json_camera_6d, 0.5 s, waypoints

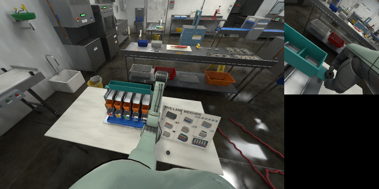R 119 -31 827, 0 70 71, 19 -70 69, 16, tips 19 31 149, 21 78 150, 9 54 84, -13 51 75. Base. Head -33 45. Camera 881, 0 -71 -71
{"arm": {"position": [0.119, -0.031, 0.827], "rotation": [-0.981, -0.137, 0.137, 0.194, -0.696, 0.691], "gripper": 0.016, "thumb": [0.019, 0.031, 0.149], "index": [0.021, 0.078, 0.150], "middle": [0.009, 0.054, 0.084], "ring": [-0.013, 0.051, 0.075]}, "base": [0.000, 0.000, 0.000], "head": [-0.585, 0.786]}

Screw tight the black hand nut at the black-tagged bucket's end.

{"arm": {"position": [0.119, -0.031, 0.827], "rotation": [-0.981, -0.137, 0.137, 0.194, -0.696, 0.692], "gripper": 0.003, "thumb": [0.001, 0.041, 0.149], "index": [0.039, 0.069, 0.150], "middle": [0.009, 0.054, 0.083], "ring": [-0.013, 0.051, 0.075]}, "base": [0.000, 0.000, 0.000], "head": [-0.587, 0.786]}
